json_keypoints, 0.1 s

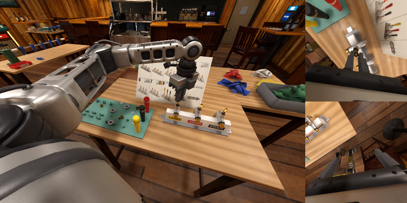R 377 -281 311, 0 0 -100, 0 -100 0, 110. L 471 148 156, 0 0 -100, 93 -37 0, 14. Base. Head 34 42. Camera 109 47 457, 61 42 -67, 57 -82 0
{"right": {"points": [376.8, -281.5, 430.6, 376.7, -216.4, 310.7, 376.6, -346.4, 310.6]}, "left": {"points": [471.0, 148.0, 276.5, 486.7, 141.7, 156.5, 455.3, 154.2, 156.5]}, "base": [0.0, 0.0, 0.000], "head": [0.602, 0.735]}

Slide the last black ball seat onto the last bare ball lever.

{"right": {"points": [376.9, -281.5, 430.6, 376.8, -216.4, 310.6, 376.7, -346.4, 310.5]}, "left": {"points": [471.1, 148.0, 263.9, 480.5, 144.2, 143.9, 461.8, 151.7, 143.9]}, "base": [-0.1, -0.1, 0.000], "head": [0.600, 0.733]}
